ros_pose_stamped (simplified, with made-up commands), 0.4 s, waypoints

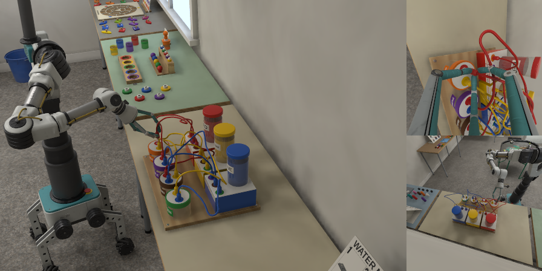R 369 -445 150, 66 -9 -75, 49 -69 52, 13, tips 0 -12 198, 13 9 199, -9 5 198. Base. Camera -207 -2068 1224, 37 76 -54, 89 -46 -3
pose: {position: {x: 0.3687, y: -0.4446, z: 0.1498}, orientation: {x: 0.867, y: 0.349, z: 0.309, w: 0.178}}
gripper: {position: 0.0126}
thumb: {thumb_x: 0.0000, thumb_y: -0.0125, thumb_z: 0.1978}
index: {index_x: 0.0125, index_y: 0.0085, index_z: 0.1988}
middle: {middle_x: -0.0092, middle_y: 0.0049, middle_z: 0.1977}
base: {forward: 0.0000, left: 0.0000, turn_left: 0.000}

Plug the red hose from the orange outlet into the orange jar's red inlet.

pose: {position: {x: 0.3686, y: -0.4451, z: 0.1398}, orientation: {x: 0.884, y: 0.348, z: 0.280, w: 0.139}}
gripper: {position: 0.0000}
thumb: {thumb_x: 0.0000, thumb_y: 0.0037, thumb_z: 0.1924}
index: {index_x: -0.0103, index_y: -0.0059, index_z: 0.1886}
middle: {middle_x: 0.0104, middle_y: -0.0062, middle_z: 0.1892}
